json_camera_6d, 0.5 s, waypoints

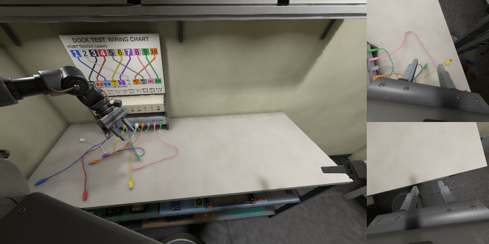R 504 157 433, -2 36 93, 100 -4 4, 50. L -257 53 601, 51 75 41, -39 63 -67, 50. Base. Camera 655, 0 -73 -69
{"right": {"position": [0.504, 0.157, 0.433], "rotation": [-0.054, -0.932, 0.359, 0.998, -0.044, 0.035], "gripper": 0.050}, "left": {"position": [-0.257, 0.053, 0.601], "rotation": [0.763, -0.182, -0.620, -0.393, 0.631, -0.669], "gripper": 0.050}, "base": [0.000, 0.000, 0.000]}

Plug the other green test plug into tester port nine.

{"right": {"position": [0.504, 0.157, 0.432], "rotation": [-0.054, -0.932, 0.359, 0.998, -0.044, 0.036], "gripper": 0.050}, "left": {"position": [-0.254, 0.165, 0.697], "rotation": [0.732, -0.116, -0.671, -0.490, 0.595, -0.637], "gripper": 0.050}, "base": [0.000, 0.000, 0.000]}
